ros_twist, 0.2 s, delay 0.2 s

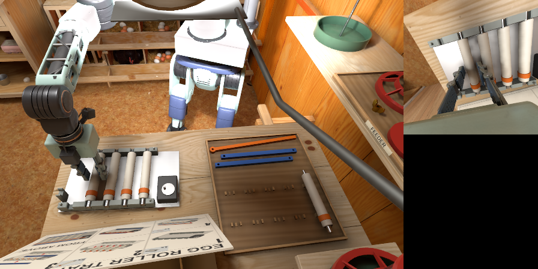R 626 -158 44, 0 0 -100, -35 94 0, 36. Base. Camera 871 215 662, -60 -15 -78, -29 96 4

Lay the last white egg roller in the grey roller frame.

twist: {linear: {x: -0.026, y: 0.124, z: 0.091}, angular: {x: 0.00, y: 0.00, z: 0.00}}
gripper: {position: 0.045}
cmd_vel: {linear: {x: 0.000, y: 0.000}, angular: {z: 0.00}}
